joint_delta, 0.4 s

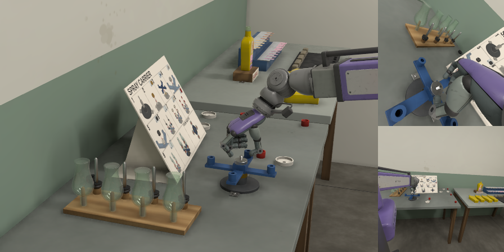R joints 37 77 46 32 -54 -60, 569 -273 84, 0 -1 -100, 99 17 0, 24, tips 16 18 106, 17 78 106, 7 36 86, -8 31 76, -18 31 68. Torso joints 701. Base. Camera 802 1278 720, -5 -94 -33, -100 5 2

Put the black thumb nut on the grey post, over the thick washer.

R501543493485462527501t500500500i500500500m500500500r499501502l500502502
